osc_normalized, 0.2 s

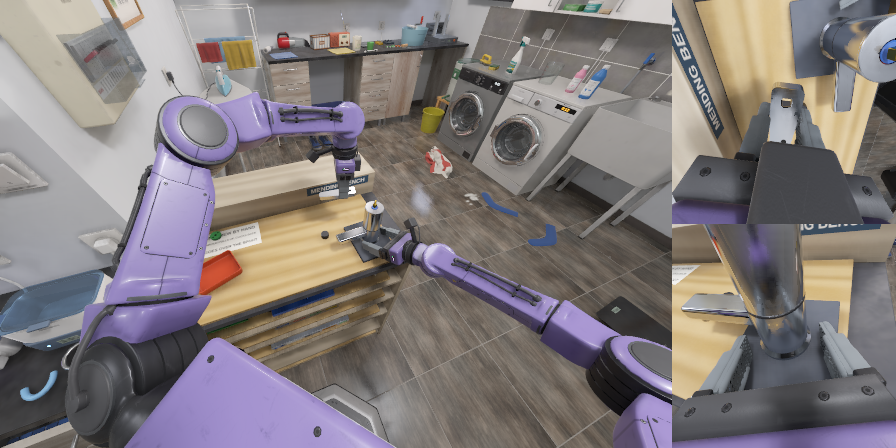R 581 117 41, 33 86 -39, 93 -36 0, 78. L 613 251 168, -1 0 -100, -86 -51 1, 32. Base. Head 26 48. Camera 116 34 611, 60 29 -74, 44 -90 0

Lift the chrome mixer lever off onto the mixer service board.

[0.000, 0.000, 0.000, 0.000, 0.000, 0.000, -0.66, 0.031, 0.082, -0.270, -0.005, 0.000, -0.138, 0.44, 0.000, 0.000, 0.000, 0.000, 0.000]
